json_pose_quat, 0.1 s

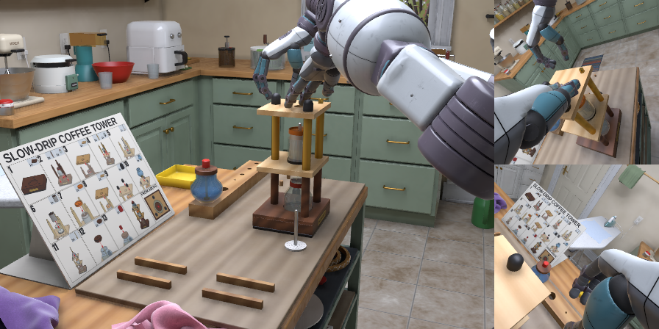R 763 48 316, 0 0 -100, 90 43 0, 38, tips 21 29 153, 34 86 155, 9 87 154. L 564 268 301, -3 6 -100, -75 66 6, 35, tips 73 -128 92, 37 -177 119, 6 -190 125. Base. Camera 158 1355 559, 45 -84 -30, -88 -47 0
{"right": {"position": [0.763, 0.048, 0.316], "rotation": [0.001, 0.533, 0.846, 0.000], "gripper": 0.038, "thumb": [0.021, 0.029, 0.153], "index": [0.034, 0.086, 0.155], "middle": [0.009, 0.087, 0.154]}, "left": {"position": [0.564, 0.268, 0.301], "rotation": [0.004, 0.412, -0.910, -0.034], "gripper": 0.035, "thumb": [0.073, -0.128, 0.092], "index": [0.037, -0.177, 0.119], "middle": [0.006, -0.190, 0.125]}, "base": [0.000, 0.000, 0.000]}

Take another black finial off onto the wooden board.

{"right": {"position": [0.757, 0.083, 0.356], "rotation": [0.002, 0.533, 0.846, 0.000], "thumb": [0.021, 0.028, 0.153], "index": [0.034, 0.087, 0.155], "middle": [0.008, 0.087, 0.154]}, "left": {"position": [0.563, 0.270, 0.289], "rotation": [0.032, 0.408, -0.909, -0.077], "gripper": 0.021, "thumb": [0.072, -0.128, 0.092], "index": [0.037, -0.177, 0.120], "middle": [0.008, -0.171, 0.143]}}
